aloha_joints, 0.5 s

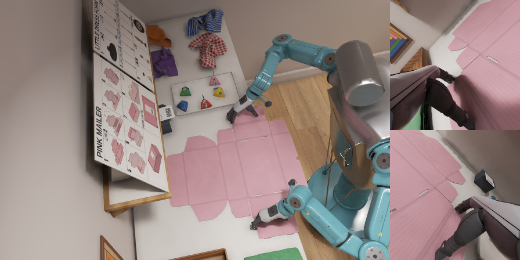R joints 66 62 -54 129 48 -84 59, 502 -257 800, -9 0 -100, 100 -1 -9, 96, tips 15 -12 123, 21 105 124, 4 107 125. L joints 58 54 -43 124 45 -88 50, 524 252 799, -8 1 -100, -100 2 8, 96, tips 15 12 123, 21 -104 125, 5 -107 126. Torso joints 157. Base. Camera 733 795 2213, 0 -59 -80, -98 16 -12
[1.017, 0.948, -0.751, 2.165, 0.786, -1.540, 0.881, 1.00, 0.015, 0.012, 0.123, 0.021, -0.104, 0.125, 0.005, -0.107, 0.126, 1.148, 1.081, -0.947, 2.245, 0.841, -1.462, 1.034, 1.00, 0.015, -0.012, 0.123, 0.021, 0.105, 0.124, 0.004, 0.107, 0.125, 0.157, 0.000, 0.000, 0.000]

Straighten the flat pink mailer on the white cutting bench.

[0.979, 0.992, -0.735, 2.225, 0.805, -1.553, 0.923, 1.00, 0.015, 0.012, 0.123, 0.021, -0.106, 0.124, 0.005, -0.103, 0.127, 1.151, 1.077, -0.949, 2.237, 0.852, -1.468, 1.029, 1.00, 0.015, -0.012, 0.123, 0.021, 0.106, 0.124, 0.005, 0.103, 0.126, 0.157, 0.000, 0.000, 0.000]
